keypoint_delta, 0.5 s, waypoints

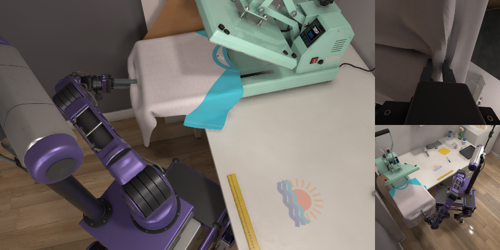R -289 959 823, 94 30 19, 29 -96 6, 18. Camera 1033, -5 85 53, 100 6 0

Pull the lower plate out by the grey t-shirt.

R450500490505483501495517499
